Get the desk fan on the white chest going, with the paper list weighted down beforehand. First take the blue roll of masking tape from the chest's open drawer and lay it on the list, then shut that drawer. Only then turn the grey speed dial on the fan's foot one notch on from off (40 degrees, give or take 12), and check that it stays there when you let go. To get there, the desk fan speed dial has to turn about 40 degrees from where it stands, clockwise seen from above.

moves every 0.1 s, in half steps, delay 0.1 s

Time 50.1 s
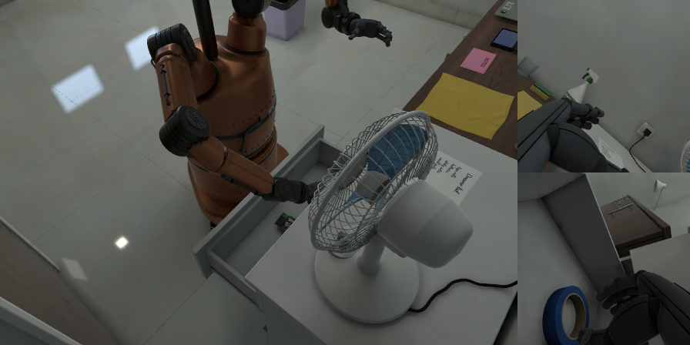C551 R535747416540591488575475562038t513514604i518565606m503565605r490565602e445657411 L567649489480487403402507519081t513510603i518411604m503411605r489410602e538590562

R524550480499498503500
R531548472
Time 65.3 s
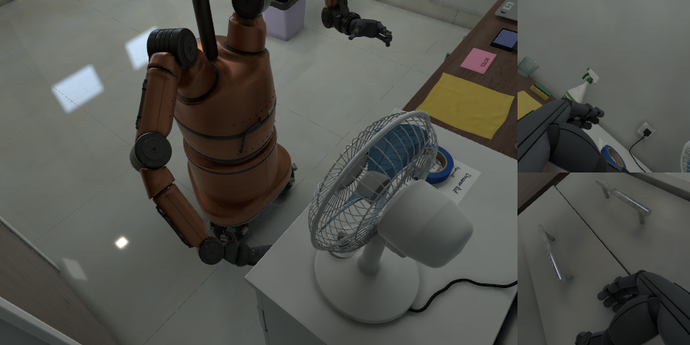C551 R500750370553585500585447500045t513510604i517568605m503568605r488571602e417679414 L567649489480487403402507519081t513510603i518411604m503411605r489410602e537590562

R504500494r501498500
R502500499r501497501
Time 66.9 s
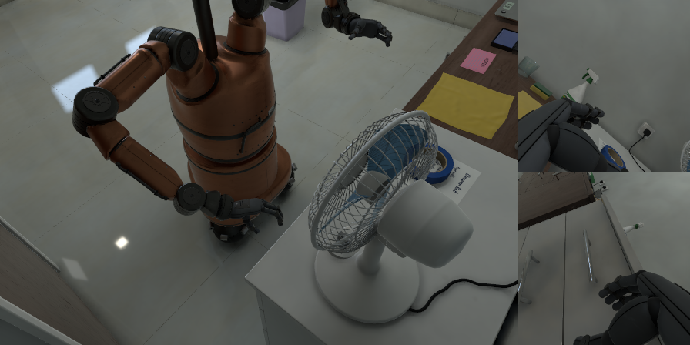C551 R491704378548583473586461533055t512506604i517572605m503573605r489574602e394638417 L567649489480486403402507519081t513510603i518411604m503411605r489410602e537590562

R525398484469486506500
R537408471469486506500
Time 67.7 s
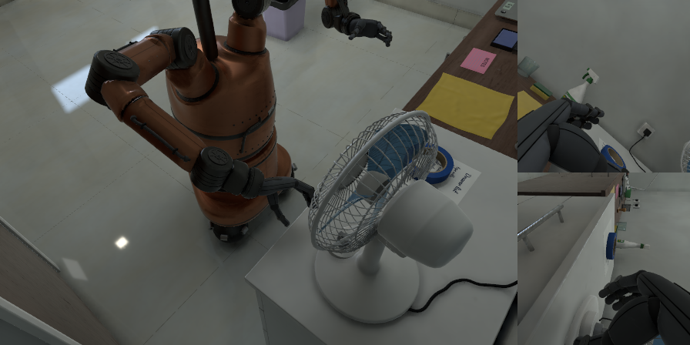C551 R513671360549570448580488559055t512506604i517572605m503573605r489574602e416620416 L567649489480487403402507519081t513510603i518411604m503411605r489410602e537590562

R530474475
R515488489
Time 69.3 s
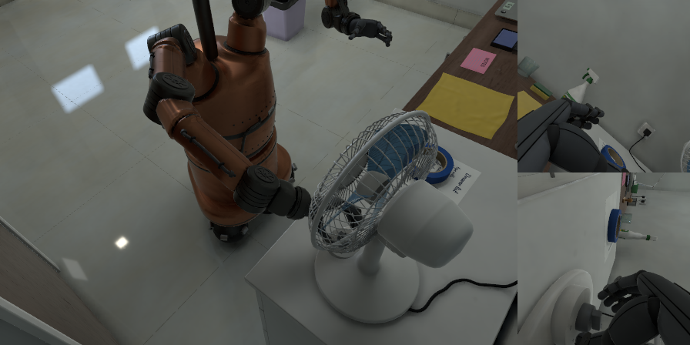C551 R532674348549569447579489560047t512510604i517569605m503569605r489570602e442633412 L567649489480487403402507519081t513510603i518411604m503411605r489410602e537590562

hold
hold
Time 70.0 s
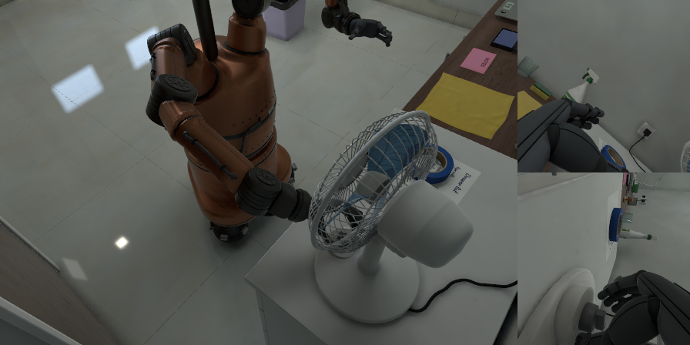C551 R532674348549569447579489560047t512510604i517569605m503569605r489570602e442633412 L567649489480487403402507519081t513510603i518411604m503411605r489410602e537590562

hold
hold
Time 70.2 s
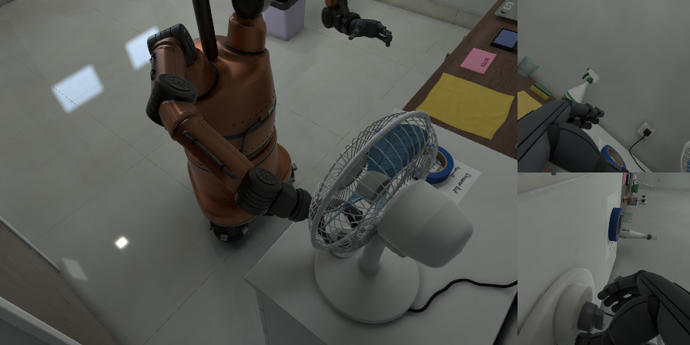C551 R532674348549569447579489560047t512510604i517569605m503569605r489570602e442633412 L567649489480487403402507519081t513510603i518411604m503411605r489410602e537590562

Rt500505500i500495500m500495500r500495500
hold
Rm500495500r500495500
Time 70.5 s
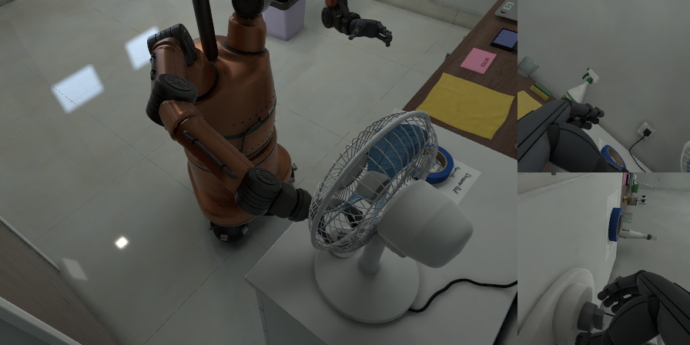C551 R532674348549569447579489560040t512513605i517565605m503566605r489567602e442633412 L567649489480487403402507519081t513510603i518411604m503411605r489410602e537590562

Rt500504500i500495500m500495500r500495500
Rt500504500i500495500m500495500r500495500
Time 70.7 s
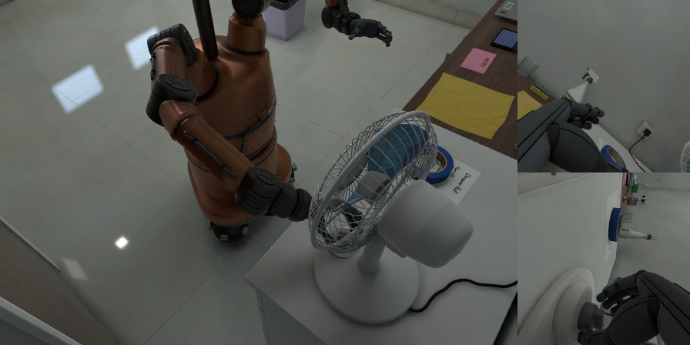C551 R532674348549569447579489560036t513514605i517563605m503563605r489564602e442633412 L567649489480487403402507519081t513510603i518411604m503411605r489410602e537590562

Rt500504500m500495500r500494500
Rt500499500i501495500m500495500r500494500
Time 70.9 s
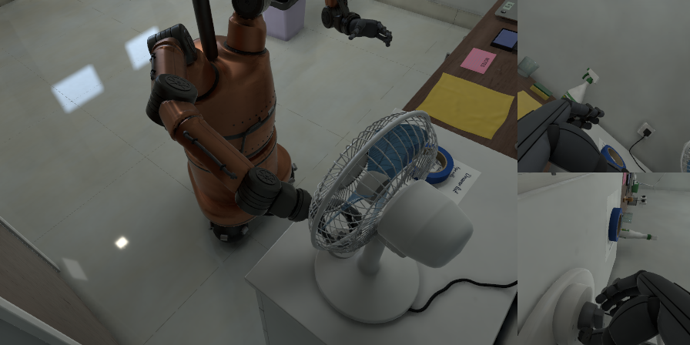C551 R532674348549569447579489560032t513516605i517560605m503560605r489561602e442633412 L567649489480487403402507519081t513510603i518411604m503411605r489410602e537590562

Rt500499500i501495500m500495500r500494500
Rm500495500r500494500
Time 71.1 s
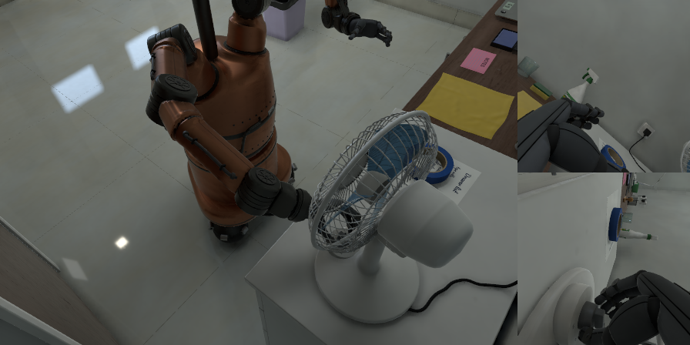C551 R532674348549569447579489560030t512515605i518557605m503557605r489557602e442633412 L567649489480487403402507519081t513510603i518411604m503411605r489410602e537590562

Ri500495500m500495500r500494500
Ri500495500m500495500r500494500
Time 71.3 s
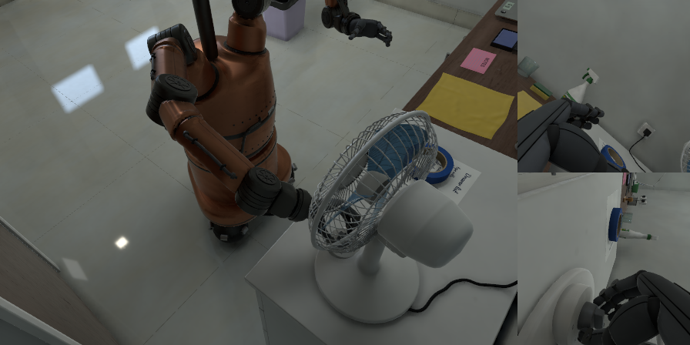C551 R532674348549569447579489560027t512515605i518555605m503554605r489554602e442633412 L567649489480487403402507519081t513510603i518411604m503411605r489410602e537590562

Ri500497500m500495500r500494500
Ri500501500m500495500r500494500
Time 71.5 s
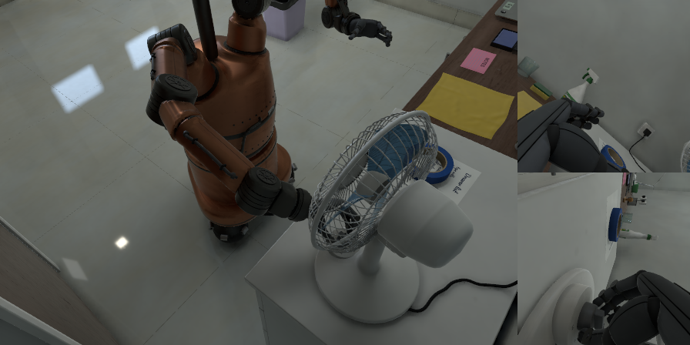C551 R533674348549569447579489560026t512514605i518554606m503551605r489550603e442633412 L567649489480487403402507519081t513510603i518411604m503411605r489410602e537590562

Rm500495500r500494500
Rm500495500r500494500
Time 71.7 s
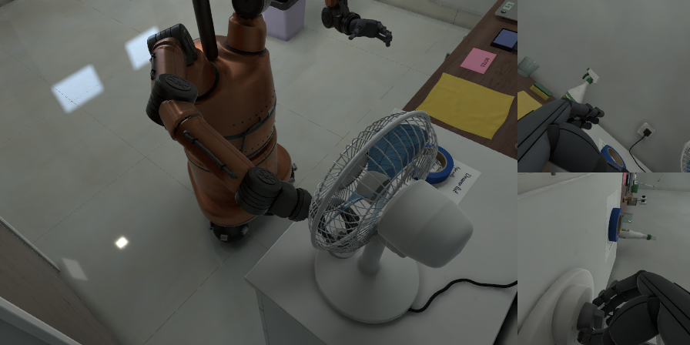C551 R533674348549569447579489560025t512514605i518555606m503549606r489546603e442633412 L567649489480487403402507519081t513510603i518411604m503411605r489410602e537590562

Rt501508499i499495499m500499499r500499500
Rt501514498i499492498m500497498
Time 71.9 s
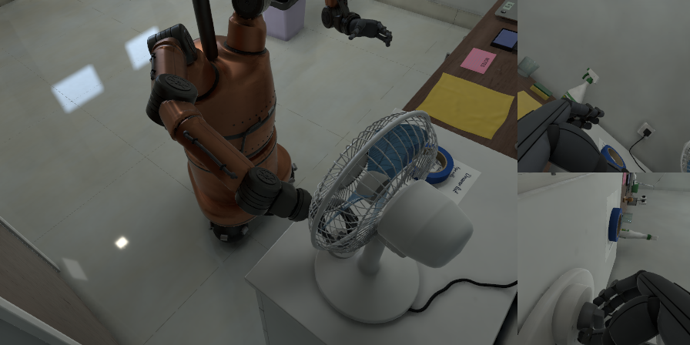C551 R533674348549569447579489560024t513515605i518555606m503549606r489544603e442633412 L567649489480487403402507519081t513510603i518411604m503411605r489410602e537590562

Rt501514498i499492498
R500500500499504498500t501514497i500491497m501495497
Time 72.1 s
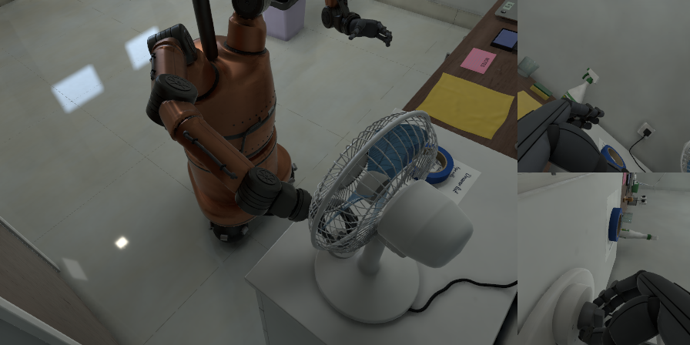C551 R532674348549569447579489560022t513517605i517554606m503550606r489545603e442633412 L567649489480487403402507519081t513510603i518411604m503411605r489410602e537590562

R502500499499514498500t501515497
R503500501500526500500
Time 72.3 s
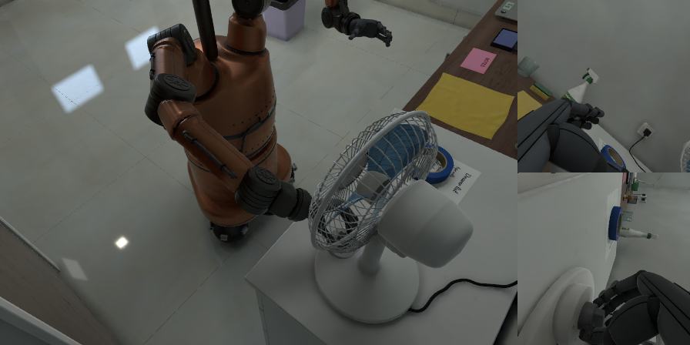C551 R533674348547569445582489556022t512517605i518554605m504550606r489545603e441632412 L567649489480487403402507519081t513510603i518411604m503411605r489410602e537590562

R503500501500534500500
R503500501500538500500i499491497m500494497
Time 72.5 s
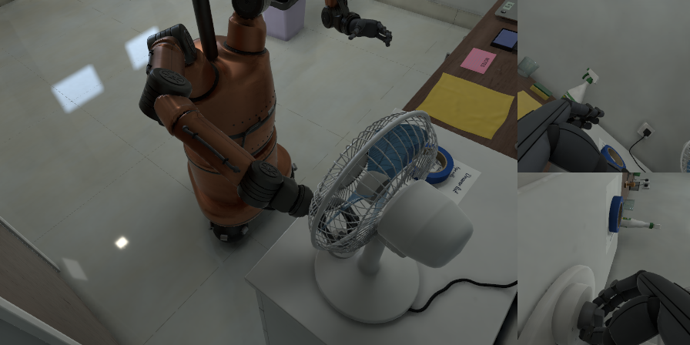C551 R533674348540569440588489546022t512517605i518554605m504550606r489545603e439627413 L567649489480486403402507519081t513510603i518411604m503411605r489410602e537590562

R503498501500540500500t502518496i499489497m500493497
R504498503500540500500t502519495i499488497
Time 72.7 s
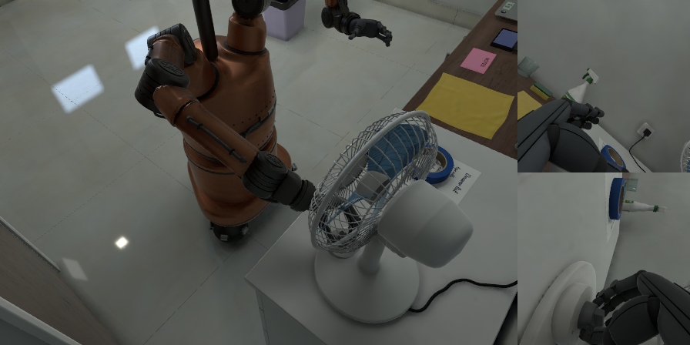C551 R533674348530569434594489532022t512518605i518554605m504550606r489545603e440622415 L567649489480486403402507519081t513510603i518411604m503411605r489410602e537590562

R504496503498538501500t502520494i499487496m500492496
R504496500498538501500t502520495
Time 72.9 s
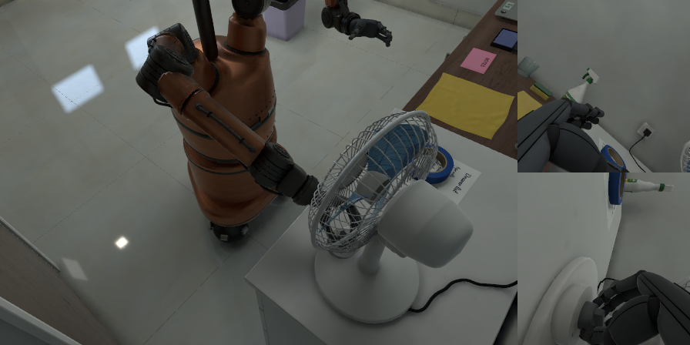C551 R533674348520569431598490518021t513518604i518554606m503550606r489545603e444616418 L567649488480487403402507519081t513510603i518411604m503411605r489410602e537590562

R505494502499538498500t502519495
R504494500499536498500
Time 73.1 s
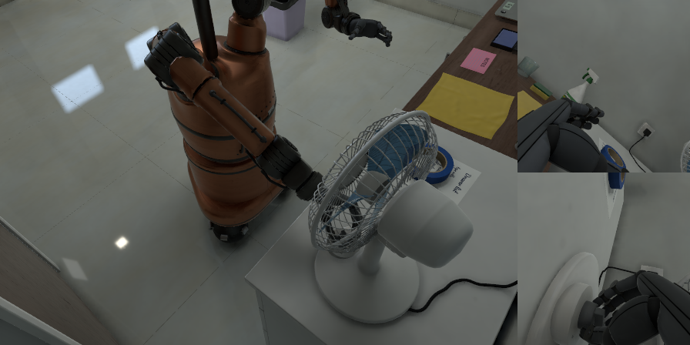C551 R533675348510569429599490504021t513518604i518554606m503549605r489545603e451611423 L567649489480487403402507519081t513510603i518411604m503411605r489410602e537590562

R504492500499534498500m501494497
R503490501497524499500t501520494i499486495m500498499
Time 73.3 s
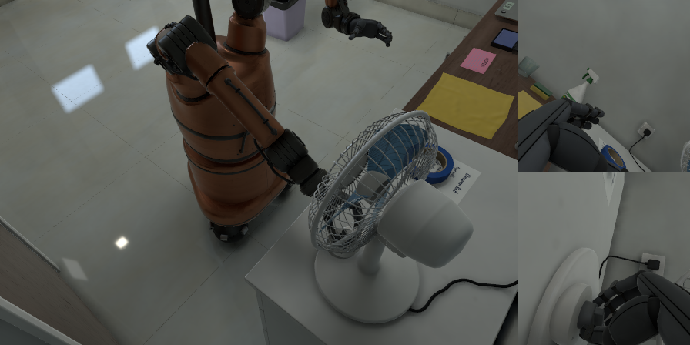C551 R533675348501569428599489492020t513518604i518554606m503547604r489545603e459608429 L567649488480487403402507519081t513510603i518411604m503411605r489410602e537590562

R502490499498512501500
R500492500
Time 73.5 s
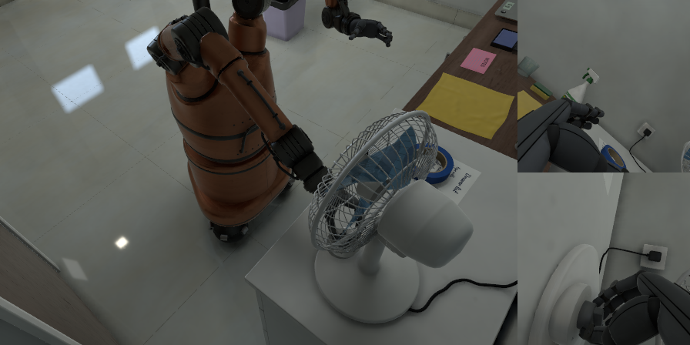C551 R533675348497569428599490487020t513518604i518554606m503547604r489545603e462607431 L567649488480487403402507519081t513510603i518411604m503411605r489410602e537590562

hold
hold
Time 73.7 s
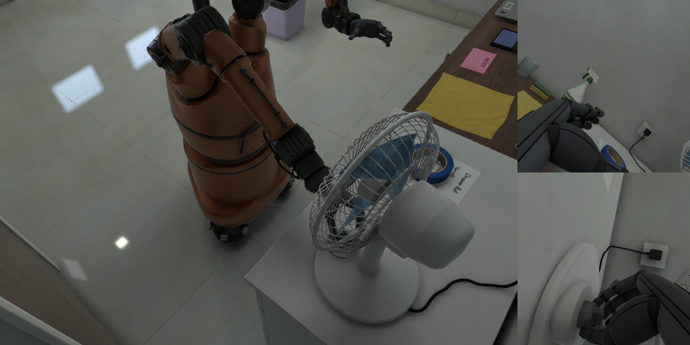C551 R533675348497569428599490486020t514519604i518555606m503548604r489545603e463607432 L567649488480487403402507519081t513510603i518411604m503411605r489410602e537590562

R501492502t500512497i499491497m500498499
Rt500502500i500498500m500499500
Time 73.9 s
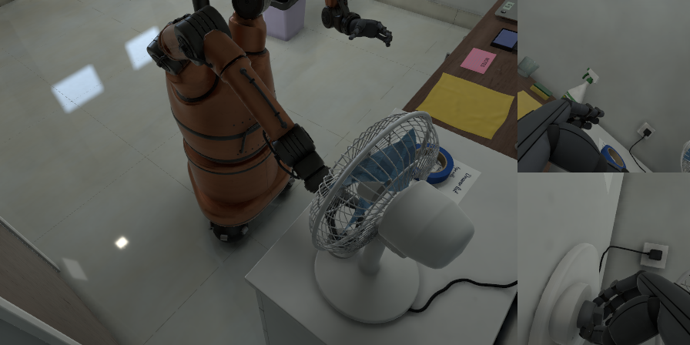C551 R533675348497569428599490486020t514519604i518555606m503548604r489545603e463607432 L567649488480487403402507519081t513510603i518411604m503411605r489410602e537590562

R501490502t500498500i500502500m500502500r500502500
R499492503t500497500i500504500m500504500r500504500
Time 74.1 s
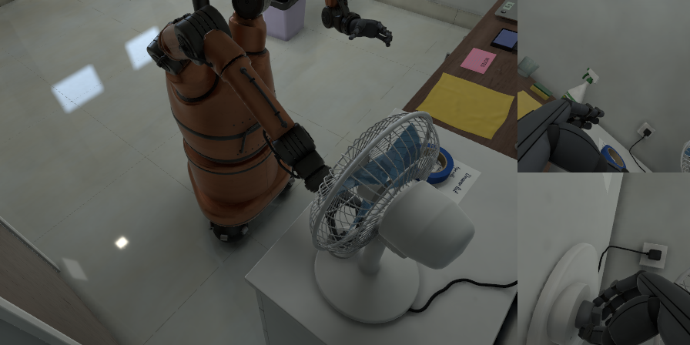C551 R533673348497569427598489486020t514518604i518554606m503547604r489546603e463606432 L567649489480487403402507519081t513510603i518411604m503411605r489410602e537590562

R497496508t500493500i500509500m500513501r500512500
R496490515t499483500i500519500m500523501r500526500
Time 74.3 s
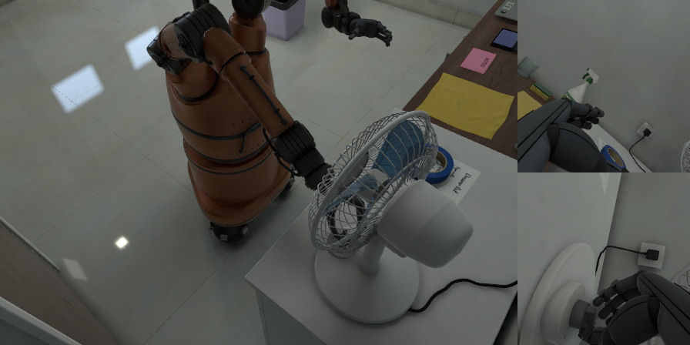C551 R533673348497569427599490486027t514515604i518558606m503552605r489550603e463605433 L567649489480487403402507519081t513510603i518411604m503411605r489410602e537590562

R493480523t499487500i500518500
R490476531m500515500
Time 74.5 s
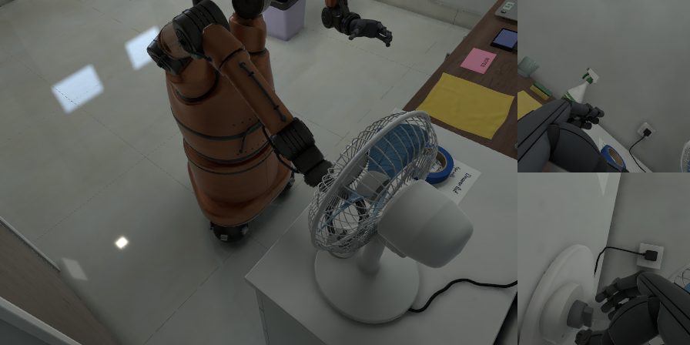C551 R533671351497569427599490486051t513505605i518571606m503567606r489567603e462603434 L567649489480487403402507519081t513510603i518411604m503411605r489410602e537590562

R483470539m500508500r500509499
R472468549
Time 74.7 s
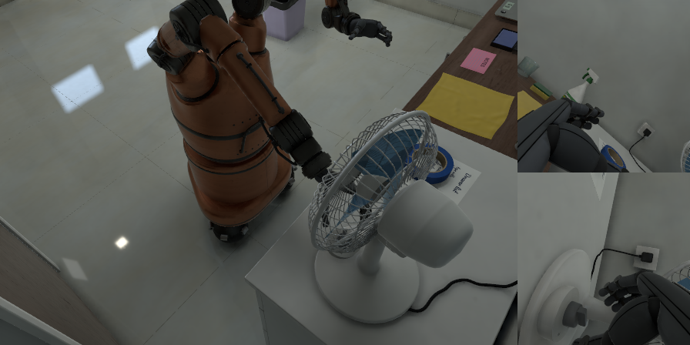C551 R531668355497569427599490487059t513503604i518576606m503573605r489573603e460598437 L567649488480487403402507519081t513510603i518411604m503411605r489410602e537590562

R465464557e455448530
R462462560502500499500e450448535
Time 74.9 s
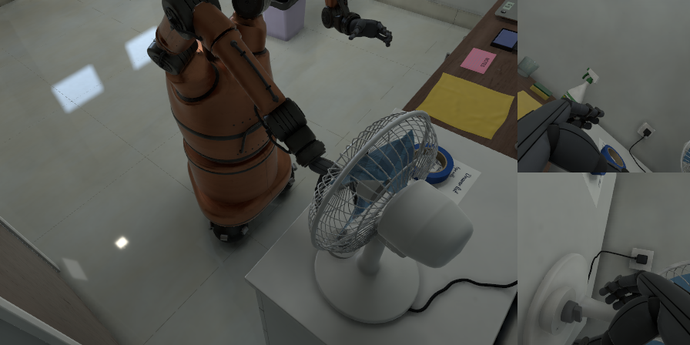C551 R528664361497569427599490487060t513502604i518576606m503575606r489576602e455593441 L567649489480486403402507519081t513510603i518411604m503411605r489410602e537590562

R459460559
R462460560
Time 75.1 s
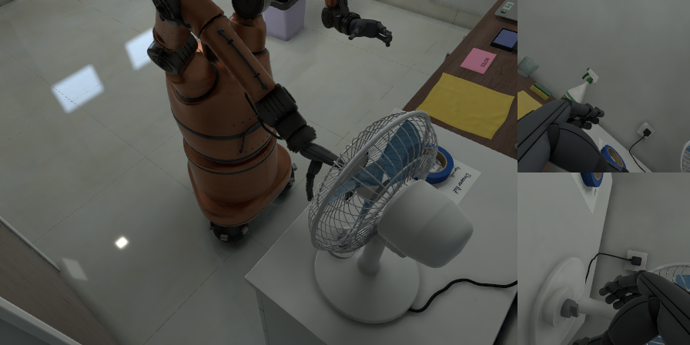C551 R523659367498569428599489487061t513502604i518576606m503575606r489576602e450587445 L567649489480487403402507519081t513510603i518411604m503411605r489410602e537590562

R465464557
R469468550
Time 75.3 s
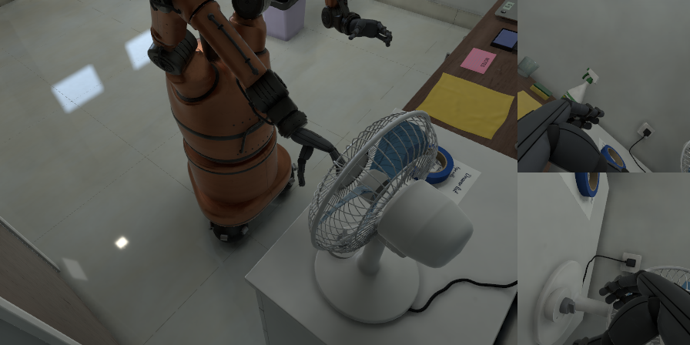C551 R520655374498569427599489487061t513502604i518576606m503575606r489576602e446583450 L567649489480486403402507519081t513510603i518411604m503411605r489410602e537590562

R475476536
R483484524
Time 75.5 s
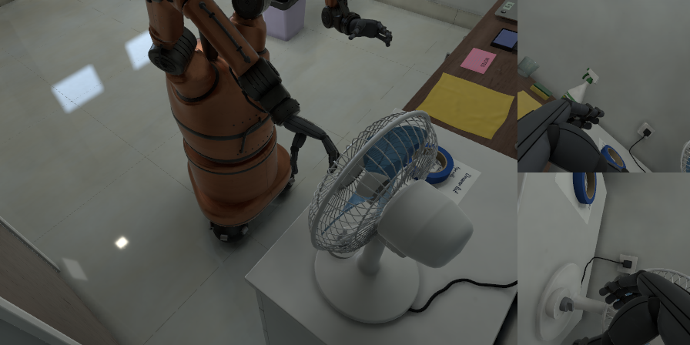C551 R517652378498569427599489487061t513502604i518576606m503575606r489576602e442580453 L567649489480486403402507519081t513510603i518411604m503411605r489410602e537590562

R491492513
hold
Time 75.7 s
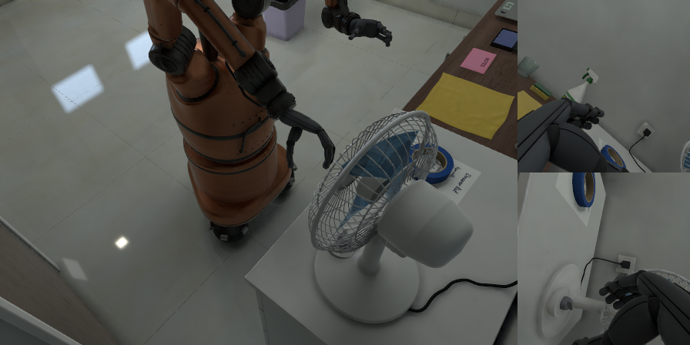C551 R516651379498569428599490487061t513502604i518576606m503575606r489576602e441579455 L567649489480486403402507519081t513510603i518411604m503411605r489410602e537590562

R500500500
hold
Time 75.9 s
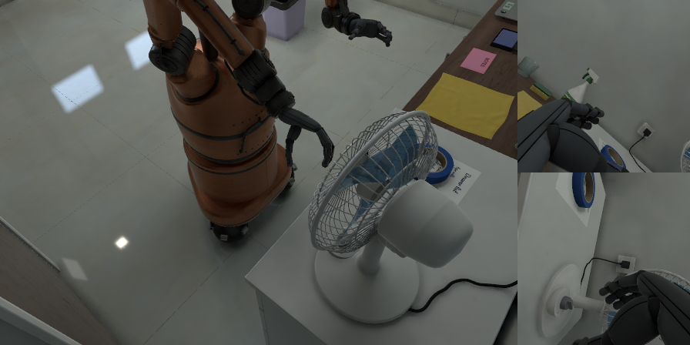C551 R516651379498569428599490487061t513502604i518576606m503575606r489576602e441579455 L567649489480487403402507519081t513510603i518411604m503411605r489410602e537590562

hold
hold
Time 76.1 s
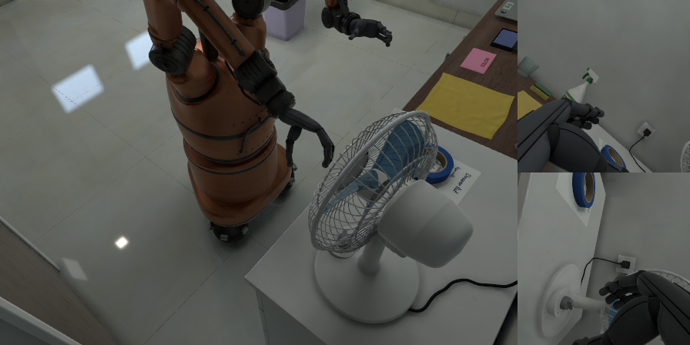C551 R516651379498569428599490487061t513502604i518576606m503575606r489576602e441579455 L567649489480487403402507519081t513510603i518411604m503411605r489410602e537590562

hold
hold
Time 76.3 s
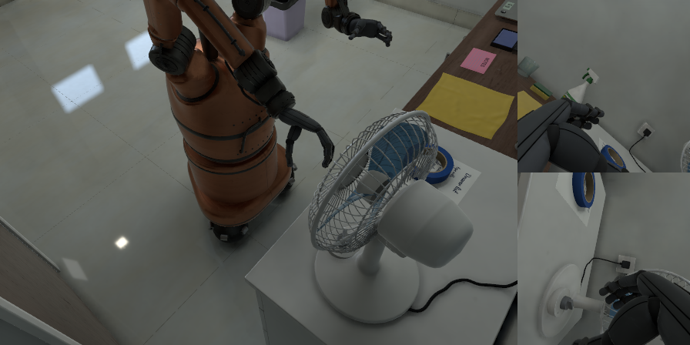C551 R516651379498569428599490487061t513502604i518576606m503575606r489576602e441579455 L567649489480487403402507519081t513510603i518411604m503411605r489410602e537590562

hold
hold
